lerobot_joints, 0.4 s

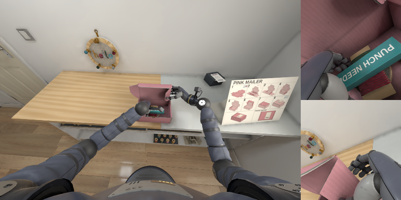R joints 13 16 -4 95 70 -50 27, 592 -116 149, 12 94 -31, 99 -13 1, 58, tips 14 6 124, 21 79 125, 4 79 125, -13 80 122, -28 81 109. L joints 30 14 -52 97 3 -79 50, 530 21 16, 1 -1 -100, -100 6 -1, 84, tips 13 4 124, 21 -95 126, 4 -95 125, -13 -97 122, -27 -97 106. Torso joints 725. Base. Head 0 50. Camera 125 0 633, 64 0 -77, 0 -100 0
{"right_j1.pos": 13.5, "right_j2.pos": 15.5, "right_j3.pos": -3.8, "right_j4.pos": 95.0, "right_j5.pos": 69.7, "right_j6.pos": -49.8, "right_j7.pos": 26.7, "right_grip.pos": 61, "right_thumb_x.pos": 14.1, "right_thumb_y.pos": 6.0, "right_thumb_z.pos": 124.0, "right_index_x.pos": 20.6, "right_index_y.pos": 79.3, "right_index_z.pos": 125.3, "right_middle_x.pos": 4.3, "right_middle_y.pos": 79.3, "right_middle_z.pos": 125.1, "right_ring_x.pos": -12.6, "right_ring_y.pos": 79.8, "right_ring_z.pos": 121.6, "right_little_x.pos": -27.7, "right_little_y.pos": 81.2, "right_little_z.pos": 109.3, "left_j1.pos": 29.6, "left_j2.pos": 13.5, "left_j3.pos": -52.3, "left_j4.pos": 97.1, "left_j5.pos": 3.3, "left_j6.pos": -79.5, "left_j7.pos": 50.2, "left_grip.pos": 87, "left_thumb_x.pos": 13.4, "left_thumb_y.pos": 3.8, "left_thumb_z.pos": 124.2, "left_index_x.pos": 21.1, "left_index_y.pos": -95.3, "left_index_z.pos": 125.6, "left_middle_x.pos": 4.0, "left_middle_y.pos": -95.0, "left_middle_z.pos": 124.7, "left_ring_x.pos": -12.6, "left_ring_y.pos": -97.2, "left_ring_z.pos": 121.8, "left_little_x.pos": -27.4, "left_little_y.pos": -97.1, "left_little_z.pos": 105.6, "t1.pos": 725.4, "forward.pos": 0.0, "left.pos": 0.0, "turn_left.pos": 0.0, "pan.pos": 0.1, "tilt.pos": 50.0}

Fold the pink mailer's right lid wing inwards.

{"right_j1.pos": 14.0, "right_j2.pos": 15.0, "right_j3.pos": -4.5, "right_j4.pos": 95.4, "right_j5.pos": 67.5, "right_j6.pos": -49.4, "right_j7.pos": 28.3, "right_grip.pos": 53, "right_thumb_x.pos": 15.8, "right_thumb_y.pos": 6.2, "right_thumb_z.pos": 124.1, "right_index_x.pos": 20.6, "right_index_y.pos": 71.2, "right_index_z.pos": 125.3, "right_middle_x.pos": 4.3, "right_middle_y.pos": 71.1, "right_middle_z.pos": 125.1, "right_ring_x.pos": -12.6, "right_ring_y.pos": 71.7, "right_ring_z.pos": 121.7, "right_little_x.pos": -27.4, "right_little_y.pos": 72.8, "right_little_z.pos": 109.2, "left_j1.pos": 29.1, "left_j2.pos": 13.7, "left_j3.pos": -52.7, "left_j4.pos": 96.5, "left_j5.pos": 2.5, "left_j6.pos": -78.5, "left_j7.pos": 50.7, "left_grip.pos": 85, "left_thumb_x.pos": 15.3, "left_thumb_y.pos": 1.2, "left_thumb_z.pos": 124.8, "left_index_x.pos": 21.0, "left_index_y.pos": -94.6, "left_index_z.pos": 125.5, "left_middle_x.pos": 3.8, "left_middle_y.pos": -96.2, "left_middle_z.pos": 125.1, "left_ring_x.pos": -12.6, "left_ring_y.pos": -96.6, "left_ring_z.pos": 121.7, "left_little_x.pos": -27.4, "left_little_y.pos": -97.1, "left_little_z.pos": 105.5, "t1.pos": 724.9, "forward.pos": 0.0, "left.pos": 0.0, "turn_left.pos": 0.0, "pan.pos": 0.2, "tilt.pos": 50.0}
